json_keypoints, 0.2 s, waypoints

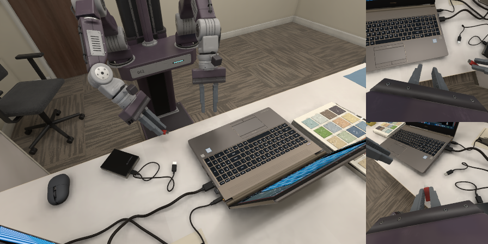R 571 -142 65, 41 49 -77, 76 -65 -1, 16. L 581 48 96, 37 -16 -91, -38 -93 0, 31. Camera 1038 -205 555, -67 22 -71, 38 92 -8
{"right": {"points": [521.8, -201.0, 157.2, 556.9, -130.4, 64.9, 584.7, -153.9, 64.7]}, "left": {"points": [536.2, 66.8, 205.6, 571.6, 24.3, 96.0, 590.8, 71.6, 95.8]}}

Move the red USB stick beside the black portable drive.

{"right": {"points": [528.1, -227.8, 163.6, 576.3, -169.9, 69.6, 589.6, -184.9, 69.3]}, "left": {"points": [538.2, 63.4, 204.5, 573.9, 20.7, 95.1, 593.2, 68.1, 94.9]}}
